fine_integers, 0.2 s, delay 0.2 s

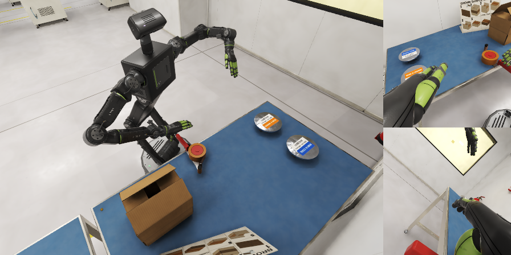R 291 -144 887, 24 33 -91, 38 84 40, 96, tips 15 -31 112, 21 124 112, 4 124 113, -12 125 110, -29 121 89. L 366 299 1109, -30 -33 -89, -85 52 9, 29, tips 56 -104 74, 27 -144 97, 4 -153 102, -18 -144 98, -39 -120 89. Base. Camera 773 -807 1851, -34 57 -75, 87 49 -3
29065,-14359,88668,6366,28521,5757,9600,1522,-3088,11165,2149,12424,11228,409,12426,11349,-1231,12514,10998,-2931,12064,8869,36600,29933,110922,13348,-23385,1922,2946,5578,-10408,7409,2654,-14358,9675,385,-15349,10208,-1789,-14429,9783,-3932,-12035,8851,0,0,0

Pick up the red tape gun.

29026,-14461,87546,6364,28528,5745,9600,1522,-2388,11665,2149,11124,12128,409,11226,12149,-1231,11214,11898,-2831,10964,9869,36588,29923,110927,13344,-23382,1927,2887,5578,-10365,7425,2628,-14333,9699,401,-15296,10242,-1754,-14467,9763,-3996,-12306,8495,-8,2,1
